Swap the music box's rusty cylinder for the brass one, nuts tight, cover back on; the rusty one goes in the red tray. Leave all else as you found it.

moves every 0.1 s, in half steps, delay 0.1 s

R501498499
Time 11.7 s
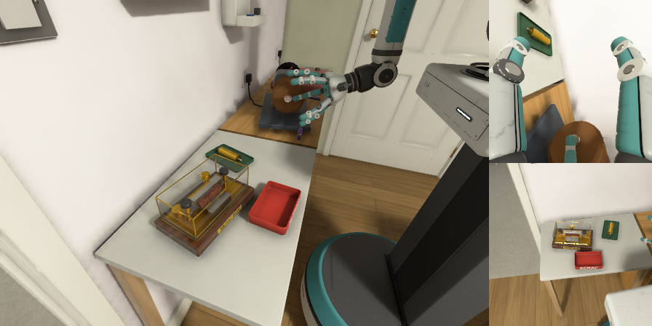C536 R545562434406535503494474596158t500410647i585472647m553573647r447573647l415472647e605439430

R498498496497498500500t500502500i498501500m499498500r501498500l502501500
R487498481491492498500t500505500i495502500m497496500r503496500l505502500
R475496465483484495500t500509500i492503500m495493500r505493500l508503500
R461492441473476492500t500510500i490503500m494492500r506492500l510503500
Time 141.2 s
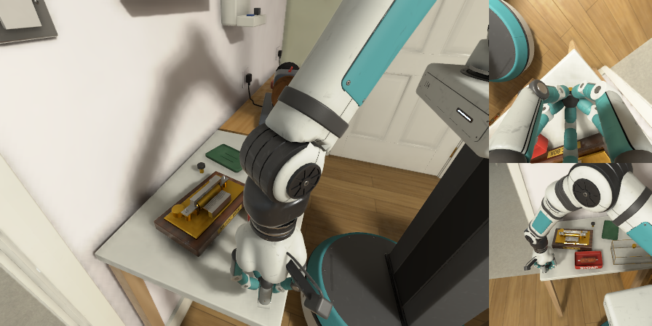C536 R509592302500600500405500531018t500483646i516495646m510514646r490514646l483495646e568452337

R467480535500418500500
R471484530500416500500
R472484529501416501500
R473486527501416501500
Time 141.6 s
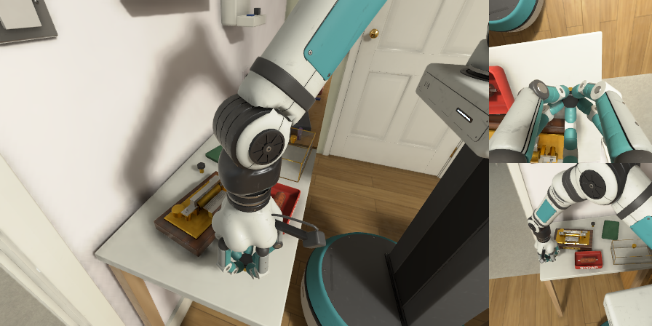C536 R502588309500600500405500469018t500483646i516495646m510514646r490514646l483495646e566452341

R473488527500416500500
R473488527500416500500m492487492l514506492
R475488526500416500500
R475486526500416500500
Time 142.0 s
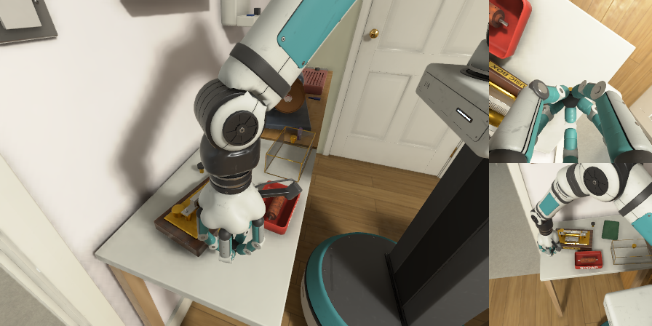C536 R495586315500600500442500419018t500483646i516495646m510514646r490514646l483495646e564453344

R475486526500418500500
R473486524499418501500
R476488524500416500500
R475488526501416501500
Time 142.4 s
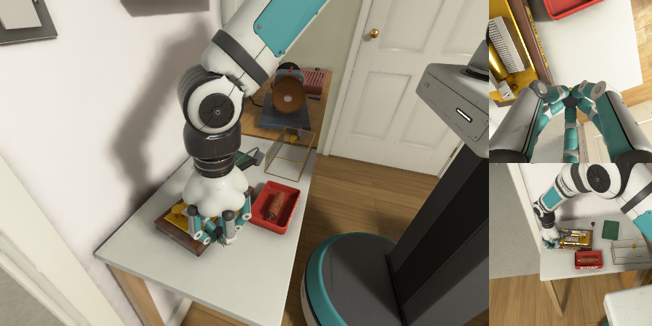C536 R489583320500600500500500400018t500483646i516495646m510514646r490514646l483495646e562454347

R475488526501416501500
R473486527500416500500
R472486529500416500500
R471486530499416501500
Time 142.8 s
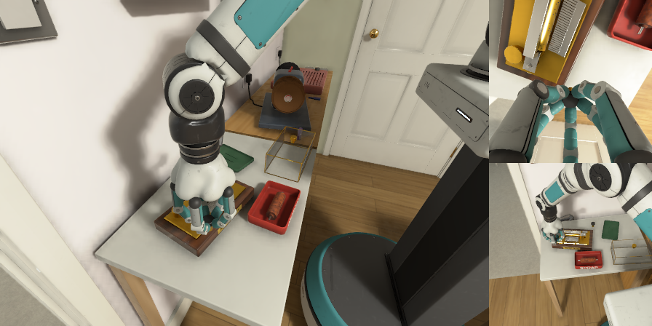C536 R483581326500600500560500420018t500483646i516495646m510514646r490514646l483495646e560456350

R469488532499416501500
R464488535500416500500
R463490536500420500500
R469498532500436500500
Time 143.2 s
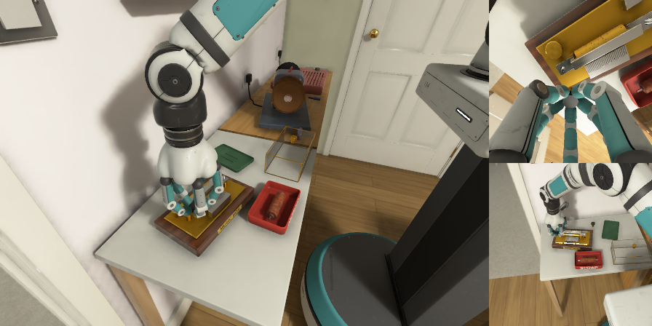C536 R475579333500600500596500471018t500483646i516495646m510514646r490514646l483495646e557459354

R477506523501454501500
R488506513501474501500
hold
hold
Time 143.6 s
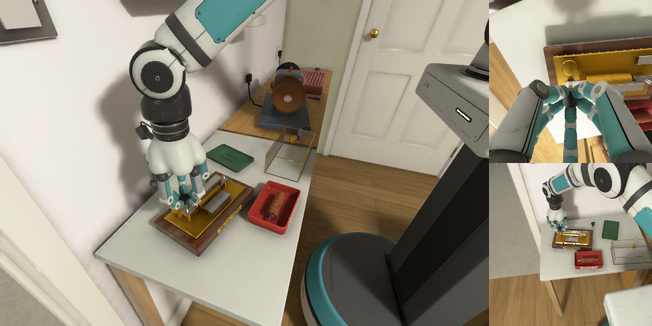C536 R470580337500600501600500500018t500483646i516495646m510514646r490514646l483495646e555462355

R503496500499500501500
hold
hold
hold
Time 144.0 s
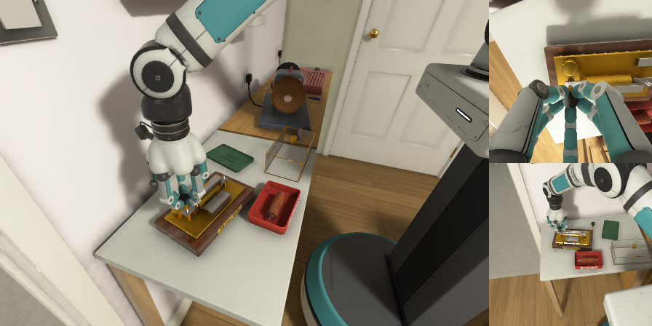C536 R471580337500600500600500500018t500483646i516495646m510514646r490514646l483495646e555462355

R503500500
R503502500
R503504503
R503506503
R501508501
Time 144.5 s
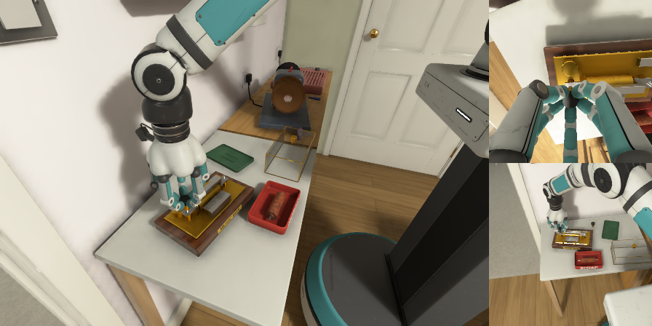C536 R471582337500600500600500500018t500483646i516495646m510514646r490514646l483495646e555463355

R503508500
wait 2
Rt500508497i488503493m492489493r507489493l512505493
Rt500509496i486504492m491488492r508488492l513505492
R501500501500506500500r508487492l514506492
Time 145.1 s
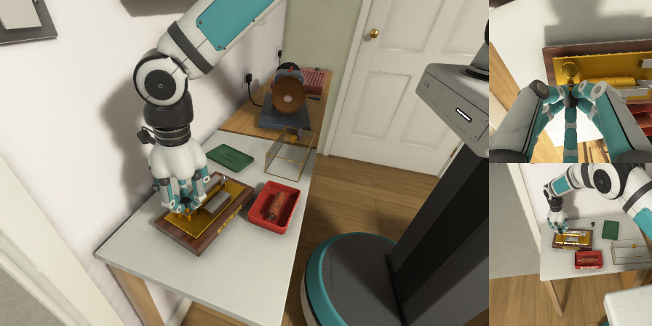C536 R471583337500600500600500500018t500483646i516494646m510514646r490514646l484495646e555464355

R501500501500544500500
R501500501500584500500r508488492l513505492
R501500501500602500500
R503500500500606500500
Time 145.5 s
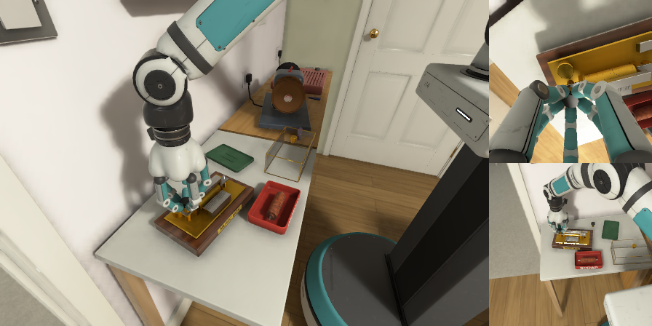C536 R471583337500600500591500459018t500483647i516494646m511514646r490514646l484495646e554464355

R503498500500608500500
R503498500500608500500i487504492m491489492r507488493
R503500500499606501500
R503498500499606501500
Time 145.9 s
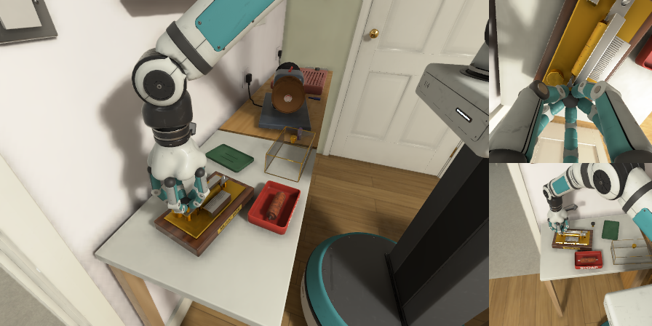C536 R471583337500600501534501406018t500483647i516494646m511514646r491514646l484495646e554464355

R501498501500606500500
R501498501499606499500
R503498500500606500500
R503498500500606500500
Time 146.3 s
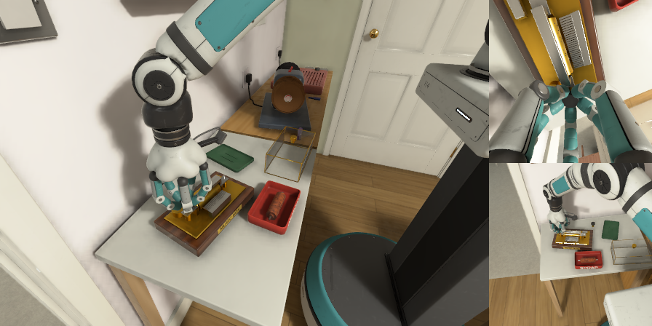C536 R471583337500600500457500410018t500483647i516494646m510514646r490514646l484495646e554464355

R503498500499606501500
R503498500499606501500
R503498500500606500500
R501498501500604500500
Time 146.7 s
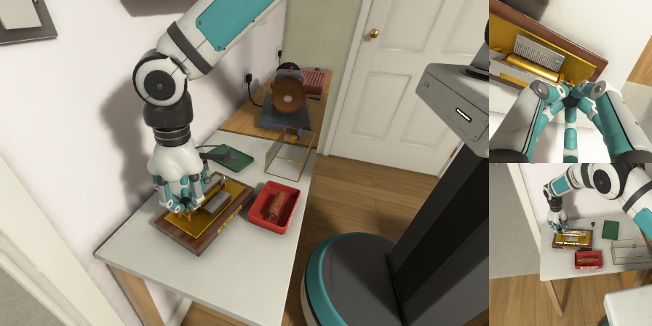C536 R471583337500600500405500468018t500483647i516494646m510514646r490514646l483495646e554464355

R503498500499604501500
R503498500499606501500
R503498500500606500500
R503498500500606500500
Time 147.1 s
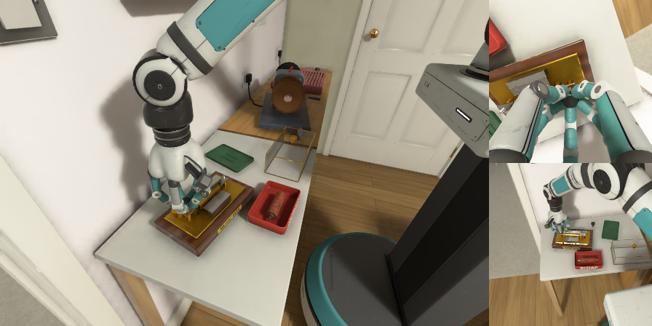C536 R471583337500600500411500545018t500483647i516494646m510514646r490514646l483495646e554464355

R501498501499606501500
R501498501499606501500
R501498501500606500500i488504493l513504492
R503498500500606500500
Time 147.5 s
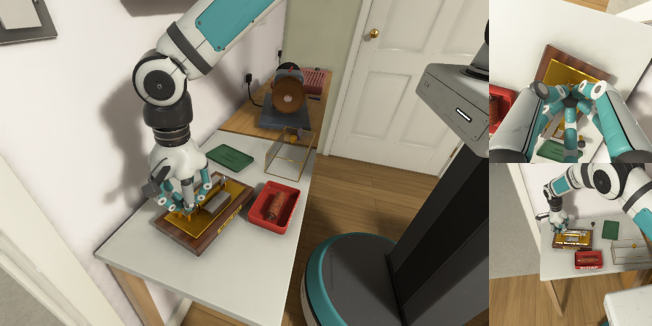C536 R471583337500600500470500595018t500483646i516495646m510514646r490514646l483495646e554464355

R503498500500606500500
R503498500500604500500
R501498501500604500500t500508496i489503494m492490493r506489494l512503494
R501498501499606501500t500503498i495502497m496495497r503495497l505502497
